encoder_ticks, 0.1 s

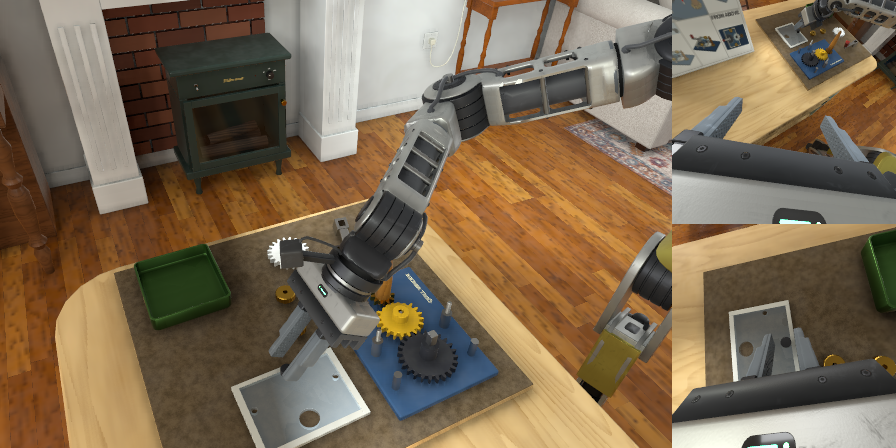R joints 51 52 -56 84 -139 62 46, 600 -371 48, 59 -15 -80, -24 -97 1, 29. L joints 48 42 -26 142 -105 89 17, 354 79 256, 41 -62 -67, -85 -52 -4, 110. Torso joints 462. Base. Camera 854 -58 601, -55 -53 -64, -72 69 4
2633,2638,1415,3009,468,2758,2570,29,2595,2525,1753,3667,852,3058,2244,110,462,0,0,2048

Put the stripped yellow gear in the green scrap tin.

2648,2656,1428,3061,463,2815,2611,35,2595,2525,1753,3668,852,3057,2245,110,462,0,0,2048
